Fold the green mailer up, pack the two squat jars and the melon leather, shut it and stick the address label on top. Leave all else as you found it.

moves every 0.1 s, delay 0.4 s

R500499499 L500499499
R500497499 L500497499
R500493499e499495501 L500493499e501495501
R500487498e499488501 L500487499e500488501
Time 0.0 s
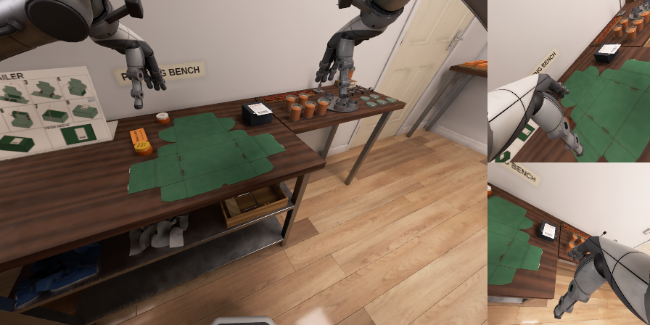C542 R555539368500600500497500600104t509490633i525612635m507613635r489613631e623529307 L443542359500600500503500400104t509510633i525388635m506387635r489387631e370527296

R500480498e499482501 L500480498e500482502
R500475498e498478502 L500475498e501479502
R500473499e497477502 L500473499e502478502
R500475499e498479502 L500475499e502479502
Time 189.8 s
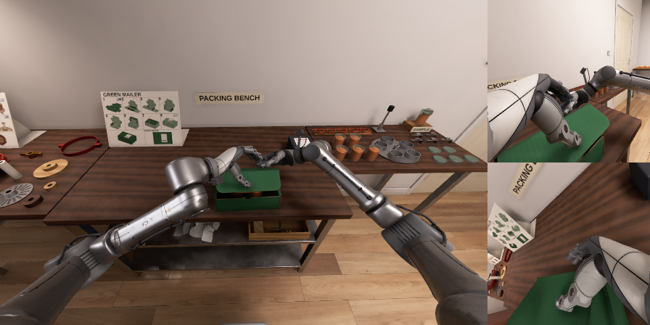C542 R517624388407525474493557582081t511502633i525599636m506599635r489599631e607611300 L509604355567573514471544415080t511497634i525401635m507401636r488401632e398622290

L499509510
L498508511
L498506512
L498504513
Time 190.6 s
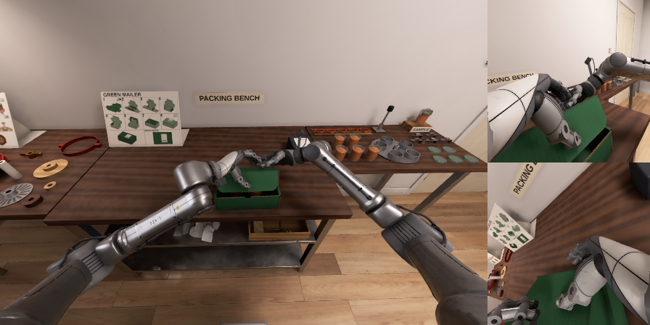C542 R517624388407525474493557582080t511504634i525599636m506599635r489599631e607611301 L508613363567573514471543415082t510499634i525401635m507401636r488401632e400624288

Rt500498499 Lt501495500
R500500499 L499500500
R501504499501502499500 L499505498501502500500t501495500
R502508499501504500500t500497500 L499511496501504500500t501495501
R502511499500503500500 L499511495t501495501
R500511500 L499508495
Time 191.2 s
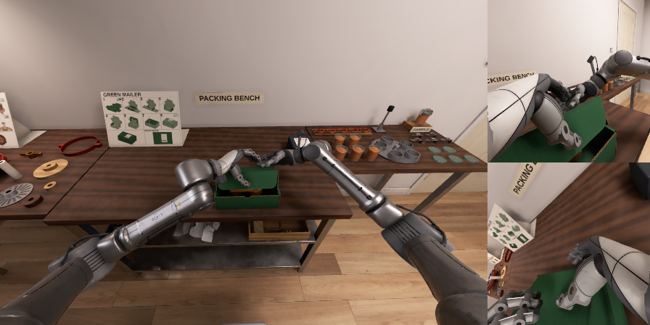C542 R517624388407525474493557582079t511504634i525599636m506599635r489599631e607611301 L508614366567573514471543415082t510499633i525401635m507401636r488401632e400623289

R500511499t500502500 L500506494
R500511499t501505501 L500503491
R500511499 L500496484
R500512499t501507501 L499490479e493500496
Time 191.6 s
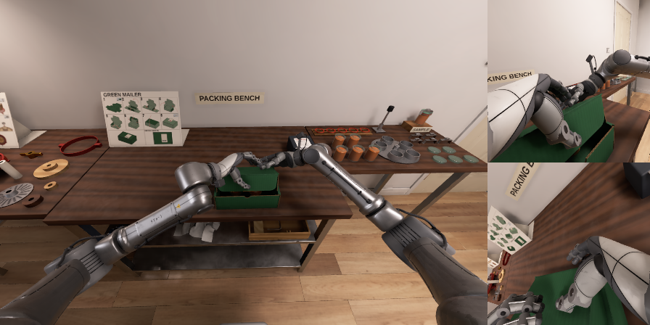C542 R517627389406525478496558582084t510500633i525599636m506599635r489599631e607613299 L508618364568573512468544416080t511497634i525401635m507401636r488401632e399623288

R500511498t501508501 L494485479t500499500e488495498
R499510499t501509501 L488483483t500503500e485492498
R499508499t502510501 L484482487e482489498
R500508500t501513501i500496500m500497500 L483483489e482488498
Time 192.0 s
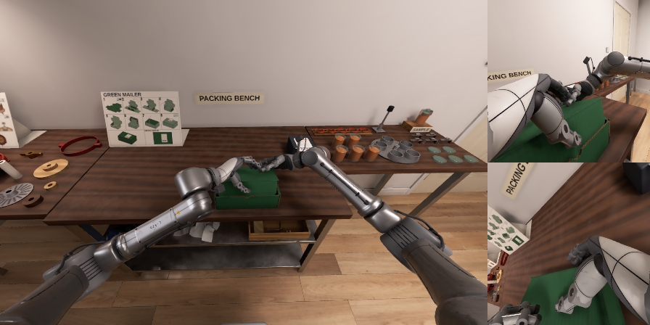C542 R518631389406525478496558581085t510498633i525599636m506599635r489599631e606614299 L508619361568573512468544416078t511495634i525401635m507401636r488401632e399626285

R500507500t501523501i500490501m500494500 L489489493e488491499
R500507500t502530499i499485500m500492499 L496495497e496496501
Rt500499500i500504500m500503500 Le500498502
Rt499493499i500509499
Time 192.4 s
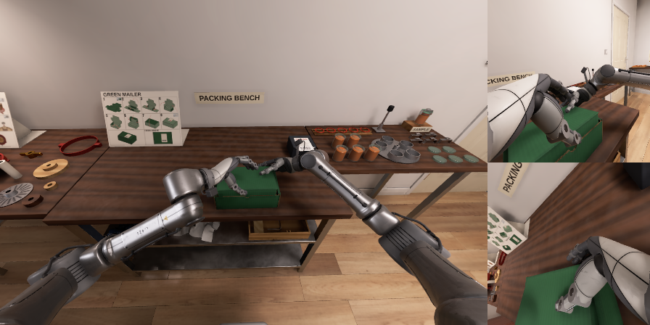C542 R517634389406525478496558581084t510499633i525599636m506599635r489599631e605615298 L503612354568573513468544416079t511496634i525401635m507401636r488401632e392623283

Rt499491499i501511499
Rt499493499
hold
hold
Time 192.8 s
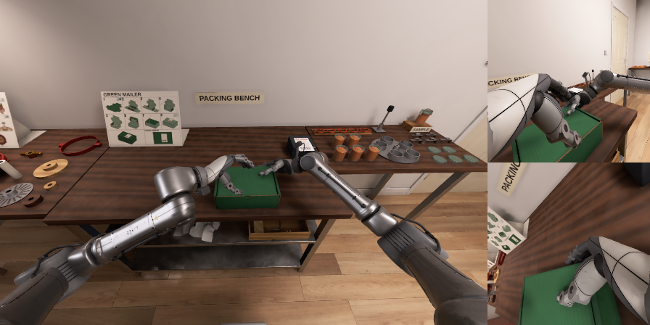C541 R518636389406525478496558582065t512510634i524588636m506593635r489599631e605616298 L501609352568573512468544416079t511497634i525401635m507401636r488401632e389621283

L500499498
Rt500501500 L500498498
L500498498
Rt500502500
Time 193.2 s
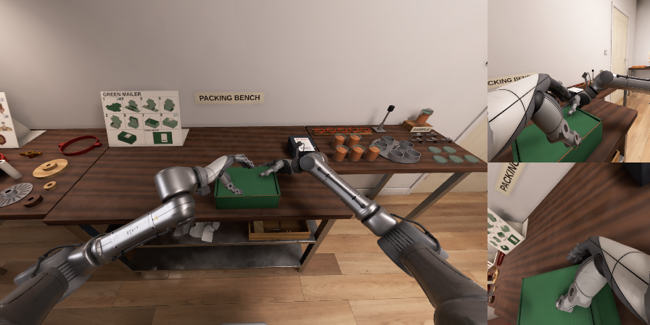C542 R518637389406525478496558582083t510500633i525599635m506599635r489599631e605616297 L501609352568573512468544416079t511497634i525401635m507401636r488401632e389621282

Rt500502501
Rt500503501
R502490501i500496500m500497500r500497500
R507469506501501499500t500501500i500493500m500493500r500493500
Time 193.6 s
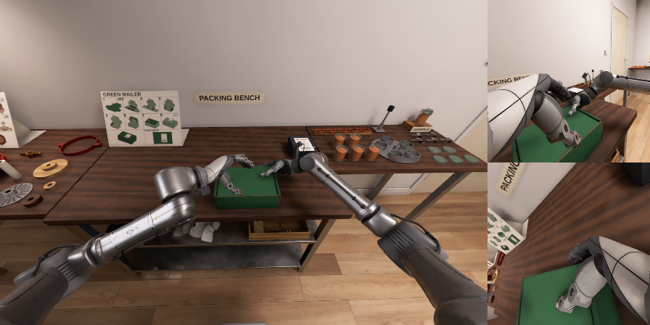C542 R518637389406525478496558582083t510500633i525599635m506599635r489599631e605616297 L501609351568573512468544416079t511497634i525401635m507401636r488401632e389621282

R513456510503500496500t500499500i500490500m500490500r500490500
R520461510506498490500i500489500m500489500r500489500
R521474507509497485500i500495500m500490500r500495500
R517488505510497483500i500495500m500495500r500495500
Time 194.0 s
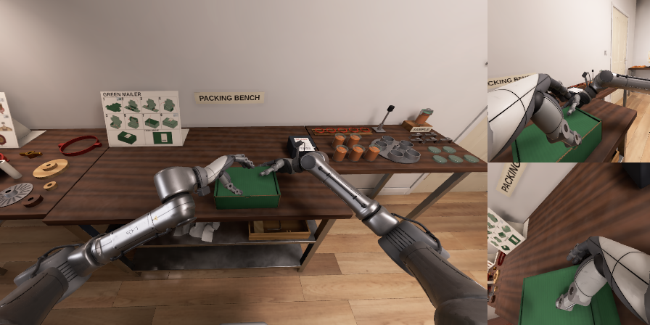C542 R518634389406525478496558582079t511502634i525597635m506598635r489598631e605615297 L501609351568573512468544416079t511497634i525401635m507401636r488401632e389621282

R513496504510497483500t500503500i500498500m500500499r500496500
R512499504509498483500t500515500i499492499m500498499
R512500503509499483500t500501500i500498500m500498500r500499500
R512500503510499483500t500501500
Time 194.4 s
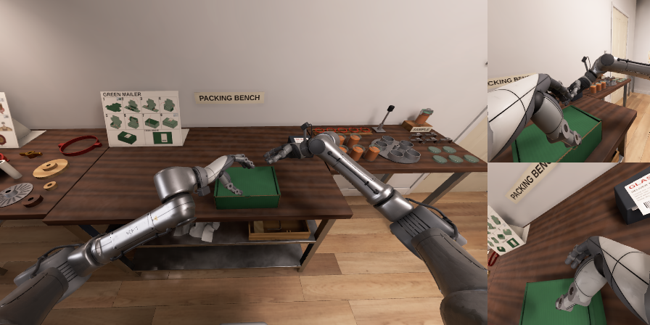C542 R527621394413545480504548588069t510501634i525587635m506585635r489587631e612604303 L501609351568573512468544416079t511497634i525401635m507401636r488401632e389621282

R512501503510499483500t500500499
R512501503509499483500t501506499
R513500503510500484500t502509500
R513501503510500484500e503494501
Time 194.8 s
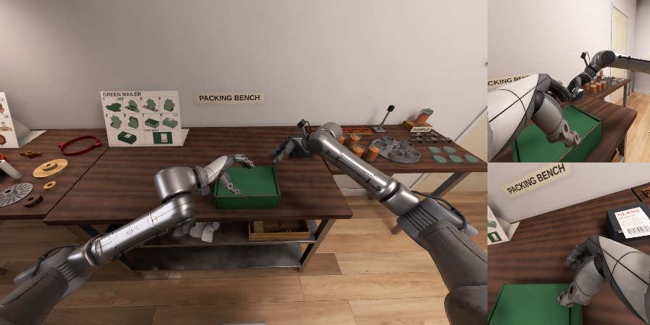C542 R532622396426565485511535593059t511507634i525582635m506583635r489584631e613600304 L501609351568573512468544416079t511497634i525401635m507401636r488401632e389621282

R513502502510501484500t501507500e503495501
R514501503511501484500i500498500m500499500
R514502503512501484500t501517498i499490499m500495499r500499500
R515503503512502485500t500502500i500501500m500501500
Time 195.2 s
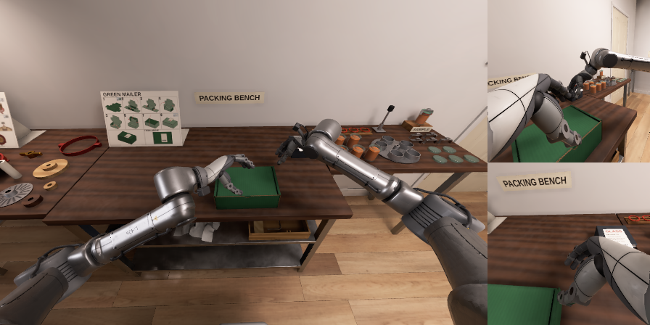C542 R539624398444583495517517597054t512513634i525583635m506583635r489584631e615597305 L501609351568573512468544416079t511497634i525401635m507401636r488401632e389621282

R515504503513502486500i500503500m500502500
R516504504514502486500
R518505504514502487500
R519505504515501489500
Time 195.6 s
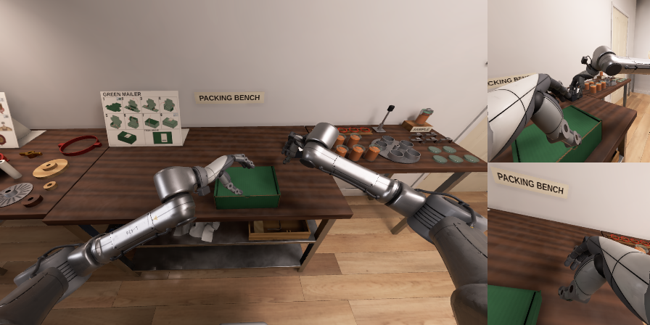C542 R546625400465593510520497598039t514524633i524578635m506580635r489584631e617595304 L501609351568573512468544416079t511497634i525401635m507401636r488401632e389621282

R520505504517501490500
R521506504518500491500
R521507504518499492500e505516480
R522507505518497493500
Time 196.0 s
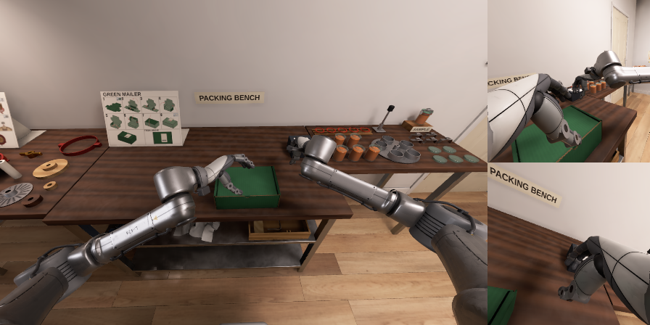C542 R554627403484594530520473594048t513519634i525583635m506583635r489583631e618599300 L501609351568573512468544416079t511497634i525401635m507401636r488401632e389621282

R523507505518496493500
R523507505518495494500
R523507506518493495500
R523506506518492495500
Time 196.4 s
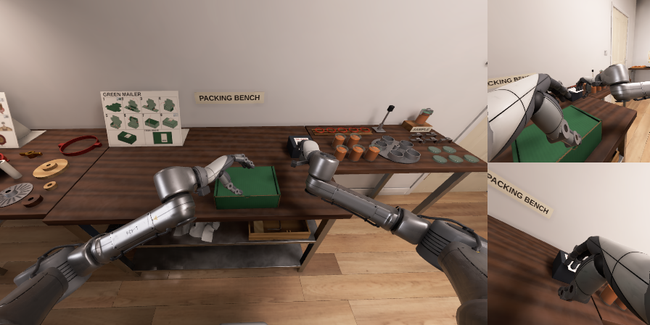C542 R563629406495584553514448584048t513519634i525583635m506583635r489583631e620606293 L501609351568573512468544416079t511497634i525401635m507401636r488401632e389621282

R520508504513493495500
R512507501
R504502499502499500500e495505498
R500499499
